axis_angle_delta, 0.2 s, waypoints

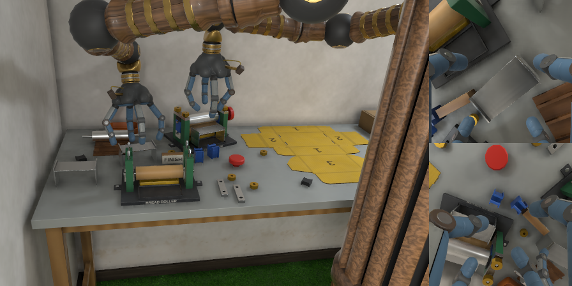R 616 216 189, 0 -1 -100, 17 99 -1, 54, tips 0 -37 179, 67 0 178, 0 37 179, -67 0 179. L 639 456 85, -35 -1 -94, -5 100 0, 129, tips 0 75 179, 74 0 179, 0 -74 179, -75 0 179. Base. Camera -489 649 594, 84 -35 -41, -36 -93 6

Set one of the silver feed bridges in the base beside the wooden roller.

right position: 0.1 0.0 -0.1; rotation: 0.37 0.93 0.05 0.1; gripper: 5.5; index: 0.1 0.0 0.0; middle: 0.0 0.1 0.0; ring: 0.0 0.0 0.0
left position: 0.0 0.0 -1.7; rotation: 0.29 -0.32 -0.90 0.1; gripper: 13.0; thumb: 0.0 0.0 0.0; index: 0.0 0.0 -0.1; middle: 0.0 -0.1 0.0; ring: 0.1 0.0 -0.1
base: 0.0 0.0 0.0
